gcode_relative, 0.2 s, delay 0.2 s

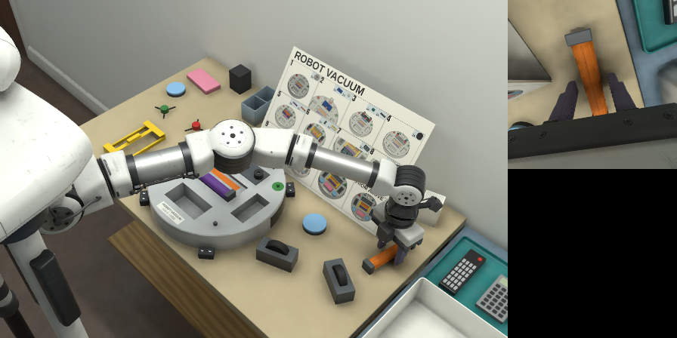R 715 -509 824, 1 -1 -100, -34 -94 0, 46. Base. Camera -98 -742 1906, 55 42 -72, 61 -79 0

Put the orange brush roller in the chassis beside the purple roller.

G91 G1 X0.0 Y0.0 Z0.0 A0.0 B0.0 C0.0 S13.6
